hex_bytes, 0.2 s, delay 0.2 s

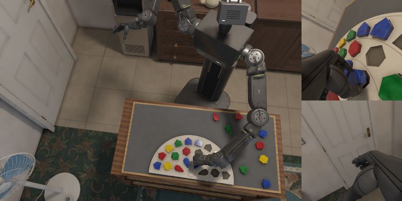R -235 1103 889, -59 53 -61, -69 6 72, 81, tips 13 -10 103, 18 89 104, 3 90 105, -11 90 102, -24 88 86. L 205 1513 271, -12 97 -22, 87 0 -49, 19, tips 12 -17 104, 12 -59 105, 6 -38 53, -9 -36 47, -18 -35 42. Base. Camera 1570, -4 91 41, 100 5 0

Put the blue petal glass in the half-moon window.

80080080080080080000080080080080080080080080080080080080080080080082080182F800800800F56800800800800800800800800800800800800800800800800800800
